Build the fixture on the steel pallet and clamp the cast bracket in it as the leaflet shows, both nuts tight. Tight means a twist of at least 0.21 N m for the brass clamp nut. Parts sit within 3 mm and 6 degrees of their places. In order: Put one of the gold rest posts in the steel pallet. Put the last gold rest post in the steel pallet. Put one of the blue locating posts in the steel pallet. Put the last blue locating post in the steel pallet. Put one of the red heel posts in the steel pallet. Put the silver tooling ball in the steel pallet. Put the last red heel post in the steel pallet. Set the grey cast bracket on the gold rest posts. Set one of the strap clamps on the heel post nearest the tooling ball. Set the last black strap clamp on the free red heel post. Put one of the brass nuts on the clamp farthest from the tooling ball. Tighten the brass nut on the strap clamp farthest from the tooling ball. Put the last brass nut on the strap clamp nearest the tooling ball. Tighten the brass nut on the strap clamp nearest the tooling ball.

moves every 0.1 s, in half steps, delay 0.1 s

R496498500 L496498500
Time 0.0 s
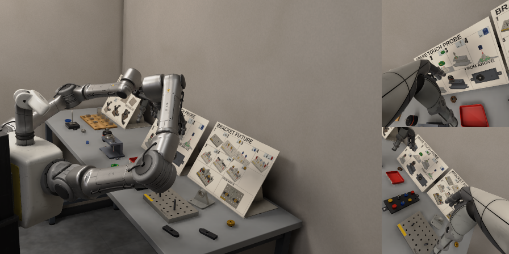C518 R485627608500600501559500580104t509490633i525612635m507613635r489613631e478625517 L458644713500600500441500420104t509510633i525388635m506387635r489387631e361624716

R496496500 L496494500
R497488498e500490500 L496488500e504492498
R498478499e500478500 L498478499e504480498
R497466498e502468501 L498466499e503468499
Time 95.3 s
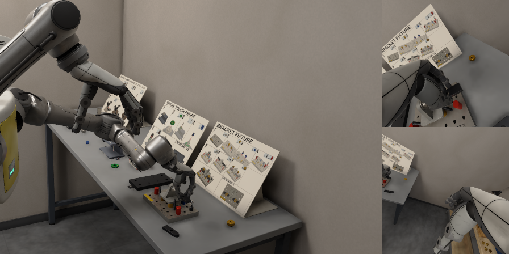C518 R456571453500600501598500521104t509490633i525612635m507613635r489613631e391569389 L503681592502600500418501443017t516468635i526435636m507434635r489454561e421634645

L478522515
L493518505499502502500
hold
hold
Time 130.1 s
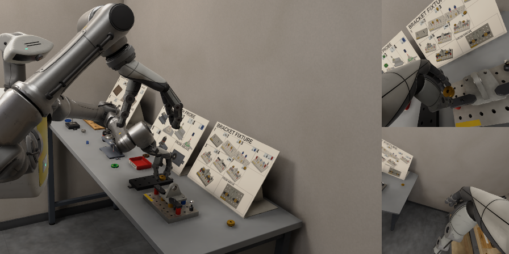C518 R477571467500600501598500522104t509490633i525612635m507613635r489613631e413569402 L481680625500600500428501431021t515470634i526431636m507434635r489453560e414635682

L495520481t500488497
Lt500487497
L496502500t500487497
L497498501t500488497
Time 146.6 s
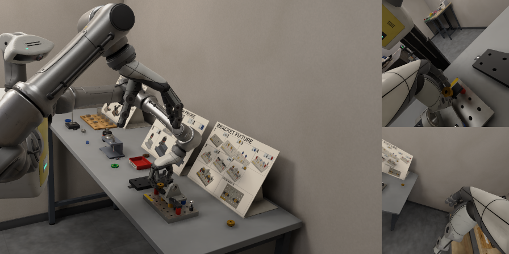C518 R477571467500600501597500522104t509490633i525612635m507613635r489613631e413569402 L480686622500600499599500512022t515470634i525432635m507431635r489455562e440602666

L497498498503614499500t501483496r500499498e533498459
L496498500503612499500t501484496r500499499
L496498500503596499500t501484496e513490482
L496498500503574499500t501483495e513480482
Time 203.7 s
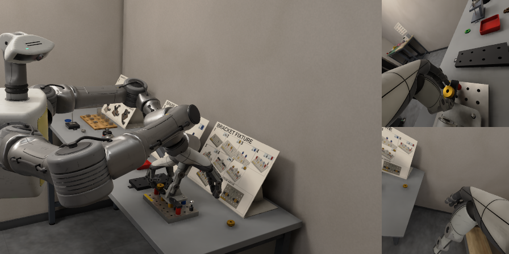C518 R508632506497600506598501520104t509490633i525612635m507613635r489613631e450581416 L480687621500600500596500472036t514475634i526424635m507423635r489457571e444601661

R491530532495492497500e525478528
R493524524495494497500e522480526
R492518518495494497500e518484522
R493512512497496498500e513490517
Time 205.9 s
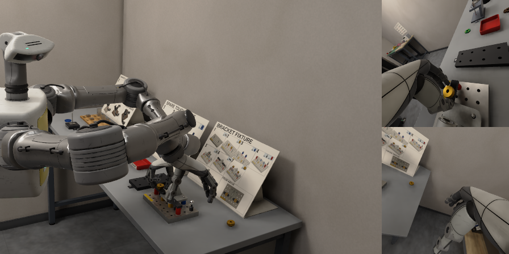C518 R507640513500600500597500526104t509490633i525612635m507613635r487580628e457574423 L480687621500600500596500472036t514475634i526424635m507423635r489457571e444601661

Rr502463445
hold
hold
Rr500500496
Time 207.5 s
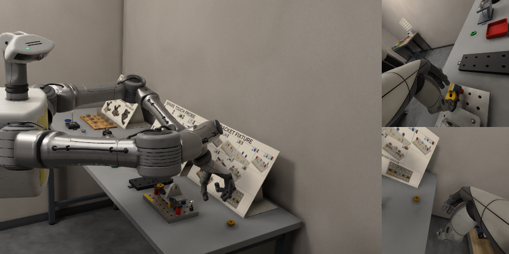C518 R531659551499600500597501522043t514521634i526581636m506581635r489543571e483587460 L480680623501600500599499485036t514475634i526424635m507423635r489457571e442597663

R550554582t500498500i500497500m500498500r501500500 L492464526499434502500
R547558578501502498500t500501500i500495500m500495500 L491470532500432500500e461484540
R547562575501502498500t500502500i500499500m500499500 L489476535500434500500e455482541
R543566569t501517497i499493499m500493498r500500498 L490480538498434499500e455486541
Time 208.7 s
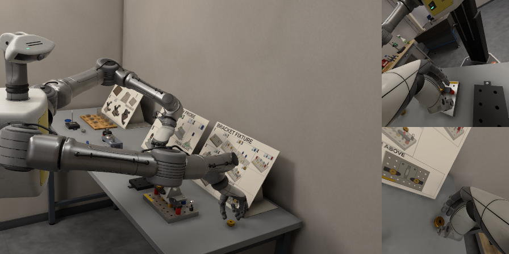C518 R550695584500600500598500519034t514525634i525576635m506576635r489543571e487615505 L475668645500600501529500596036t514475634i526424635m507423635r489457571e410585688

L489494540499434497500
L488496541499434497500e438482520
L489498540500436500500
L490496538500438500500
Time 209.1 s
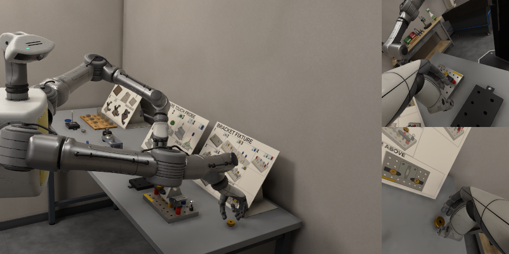C518 R550695584500600500598500519034t514525634i525576635m506576635r489543571e487615505 L473668654500600500481500598036t514475634i526424635m507423635r489457571e395582694

L490498533501444498500
L492498526501458498500
L494498515501472498500
L495498504501486498500
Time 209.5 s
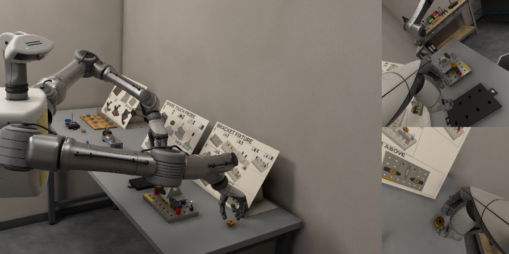C518 R550695584500600500598500519034t514525634i525576635m506576635r489543571e487615504 L472668661500600500446500584036t514475634i526424635m507423635r489457571e383579696

hold
L499498497500500500500
hold
hold
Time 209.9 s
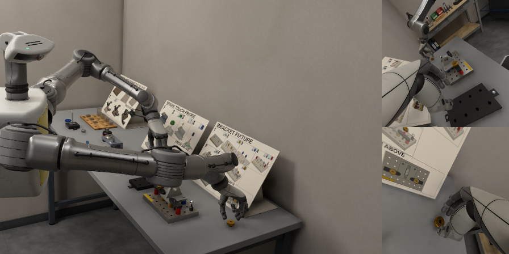C518 R550695584500600500598500519034t514525634i525576635m506576635r489543571e487615505 L472668662500600500444500583036t514475634i526424635m507423635r489457571e382579696

hold
hold
R499498495 L498496496
R500498493 L499496495
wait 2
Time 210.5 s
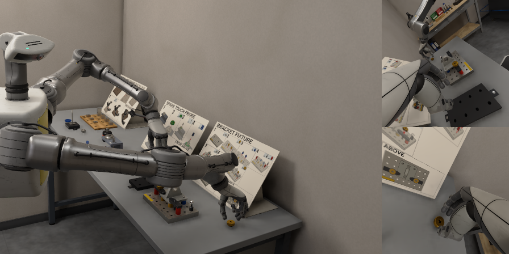C518 R551695583500600500598500519034t514525634i525576635m506576635r489543571e487615504 L471668661500600500444500583036t514475634i526424635m507423635r489457571e382579696

hold
R498510496500502500500
R498524496
R498528496
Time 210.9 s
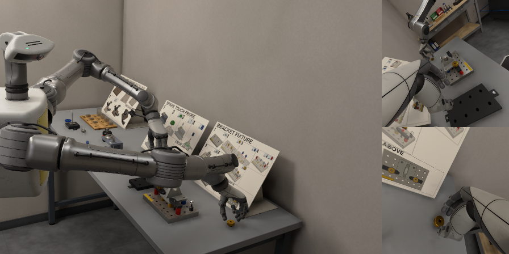C518 R551697583500600500598500518034t514525634i525576635m506576635r489543571e487615504 L471668661500600500444500583036t514475634i526424635m507423635r489457571e382579696

R499522497501500498500
R499512497
hold
hold
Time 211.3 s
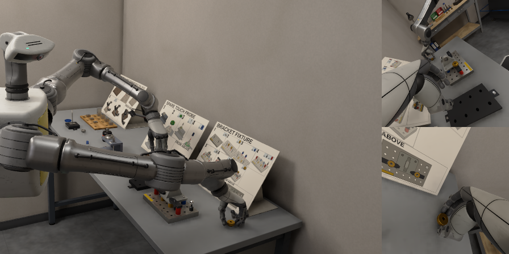C518 R551701583500600500598500518034t514525634i525576635m506576635r489543571e486618506 L472668661500600500444500583036t514475634i526424635m507423635r489457571e382579696

hold
Rt500503500i500498500m500497500
Rt501504500i500496500m500496500
Rm500496500
Rt500503500i500496500m500496500
Rt500503500i500496500m500496500
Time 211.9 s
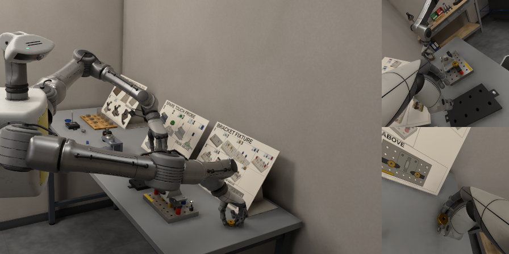C518 R551701583500600500598500518027t515529634i525572635m506572635r489543571e486618506 L472668661500600500444500583036t514475634i526424635m507423635r489457571e382579696

Ri500496500m500496500
Rt500499500i500501500m501500500
Rt500504499i500499499m500499499
Rt501509498i500497499m500497498r500500497
Rt501512497i499495499m500495498
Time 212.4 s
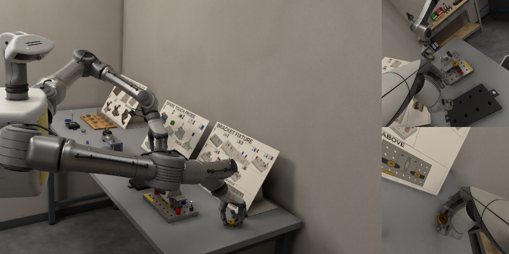C518 R551701583500600500598500518025t515529634i526571635m507570635r489543571e486618506 L472668661500600500444500583036t514475634i526424635m507423635r489457571e382579696

R495484497500498500500t501510498r500500497
R491458499500494500500t501509498i499494499r500500497
R472436505500486500500t500509498r500500497
R445424512500478500500t500509498r500500497
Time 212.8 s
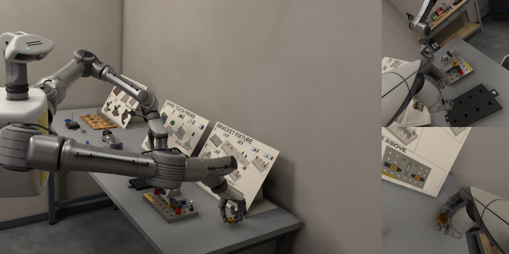C518 R549694584500600500597500523023t515531634i526570635m507569635r489543566e488614502 L472668661500600500444500583036t514475634i526424635m507423635r489457571e382579696

R420430518500474500500t500509498r500501497
R405442524500472500500t501510498r500501497
R397458526501472503500t501510498r500501497
R393468526501472503500
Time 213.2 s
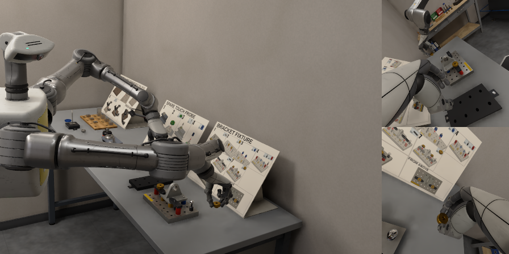C518 R533683588502600500592498539023t515531634i526570635m507569635r489544563e489606497 L471668661500600500444500583036t514475634i526424635m507423635r489457571e382579696

R390478526499472502500
R389482528499470502500t501510498r500502499
R392490527498472503500t501510497
R397498526499474502500t501510497e501506514
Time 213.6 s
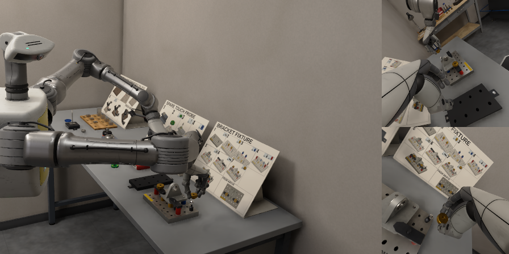C518 R511679593501600500583499556023t515531634i526570635m507569635r489546561e489601495 L472668661500600500444500583036t514475634i526424635m507423635r489457571e382579696

R416508521501478503500t501510497
R447520511501486503500t501509498
R476522502499492502500
R491512499
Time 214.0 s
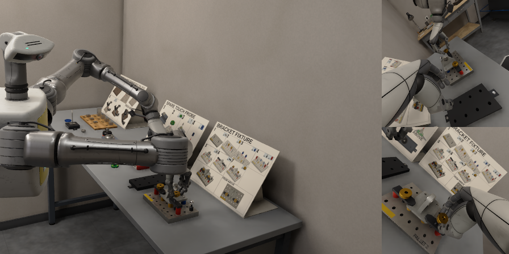C518 R496682597500600500574500567023t515531634i526570635m507569635r489547560e489603497 L472668661500600500444500583036t514475634i526424635m507423635r489457571e382579696

hold
hold
hold
R498498496502500501500
R497500494
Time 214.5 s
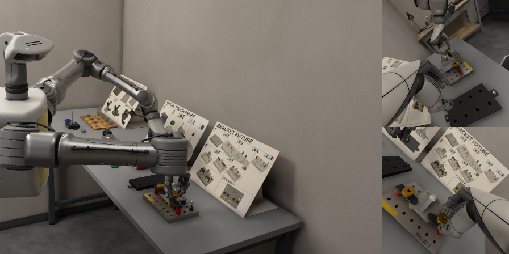C518 R496683597500600500574500567023t515531634i526570635m507569635r489547560e489603497 L472668661500600500444500583036t514475634i526424635m507423635r489457571e382579696

R497502494
R498502496
R498504499
R498504499
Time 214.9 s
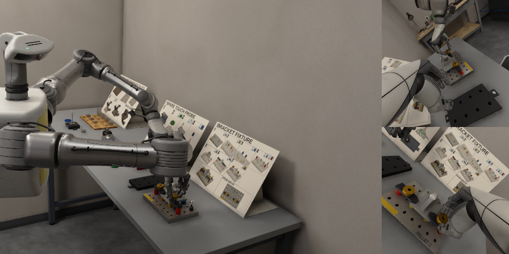C518 R496684597500600500574500567023t515531634i526570635m507569635r489547560e489604497 L472668661500600500444500583036t514475634i526424635m507423635r489457571e382579696

R498504496
R498504496
R498504496
hold
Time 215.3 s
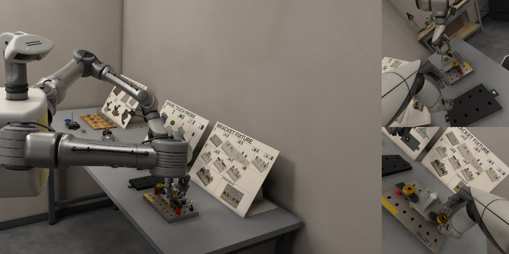C518 R496685597500600500574500567023t515531634i526571636m507569635r489547560e489604497 L472668661500600500444500583036t514475634i526424635m507423635r489457571e382579696

hold
hold
R498496499500514500500t501514496i499491497m499494498
R500498500501532498500t501515496m499493498
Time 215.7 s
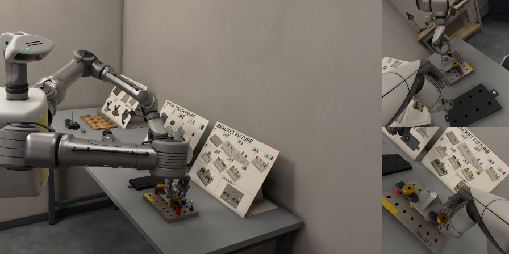C518 R496685597499600500576500565022t515531634i526570635m507569635r489547560e489605497 L472668661500600500444500583036t514475634i526424635m507423635r489457571e382579696

R499498502501564498500t501516496i499490497m500492498
R499498502500592500500t502517496m500494499
R499498502498606499500t502517495
R499496502498610499500t502518495i498492498m500495498
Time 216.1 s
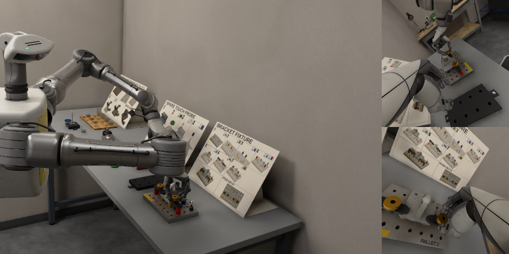C518 R496685597499600501597501522021t515530634i526569635m506567635r489547560e488607505 L471668661500600500444500583036t514475634i526424635m507423635r489457571e382579696

R499498502499610497500t502518495
R500498500497610498500t502518495e464512602
R500498500497610498500t502518495e459482608
R500498500497610498500t502518495e455474601
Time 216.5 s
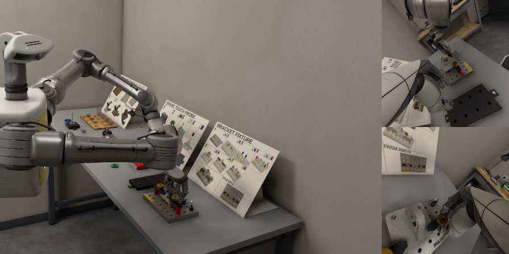C518 R496685597499600500579501439021t515530634i526569635m507567635r489547560e480609530 L471668661500600500444500583036t514475634i526424635m507423635r489457571e382579696

R502496501499610497500t502518495e454484587
R503496499499610497500t502518495e453500577
R503496499501608498500t502518495
R504496498500610500500t502518495
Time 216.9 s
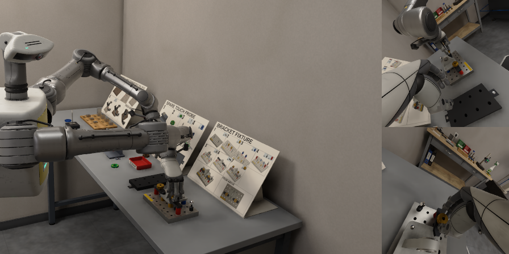C518 R496685597500600500514500401022t515531634i526570635m507568635r489547560e472609544 L471668661500600500444500583036t514475634i526424635m507423635r489457571e382579696

R504498498500610500500t502517495
R503498495498610499500t502517495
R501500494499608497500t501516495i498490497
R500498493501610498500t501515495m500492497e479538513
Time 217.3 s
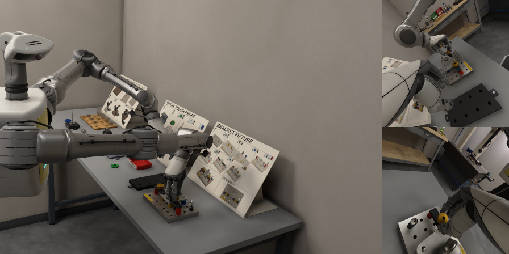C518 R496685598500600499440499420021t516532634i526571636m507569635r489547560e463618553 L471668661500600500444500583036t514475634i526424635m507423635r489457571e382579696

R502498492501610498500t501515496
R502498492502612497500t501516495m500494498e570496411
R502498489503612499500t501515496i499488497m500493498e590484372
R499498490502610501500t501513496e577486362
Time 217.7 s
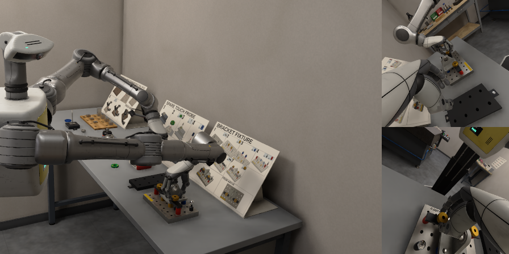C518 R496685598501600499403501475021t516533634i526571636m507569635r489547560e470619545 L471668661500600500444500583036t514475634i526424635m507423635r489457571e383579696

R498498492502612501500t501515496e563494359
R498498492502612501500t501515496i498490497
R498498492504610500500t501516496
R498498492504610500500t501516495
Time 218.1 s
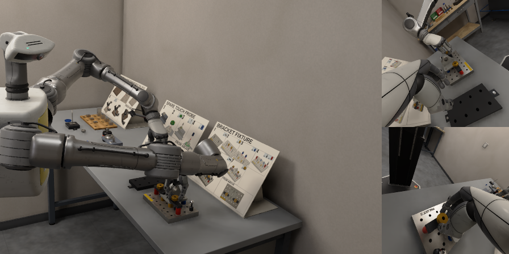C518 R496685598501600498419502559021t515531634i526570635m507568635r489547560e486615510 L472668661500600500444500583036t514475634i526424635m507423635r489457571e382579696

R498498492504610500500t502517495
R497500494504608500500t502517495
R496498495504592500500t501516495
R496498495503572502500t501516495
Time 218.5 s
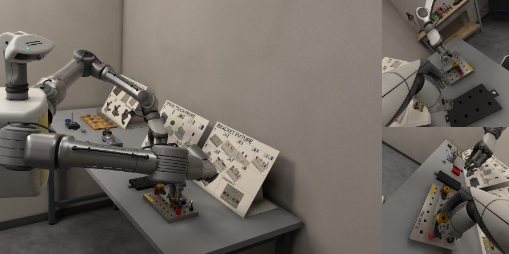C518 R497685597500600500480500598021t515531634i526570635m507568635r489547560e489605494 L472668661500600500444500583036t514475634i526424635m507423635r489457571e382579696

R495498497502540501500t502516495
Rt502516495
Rt502516495
Rt502517495
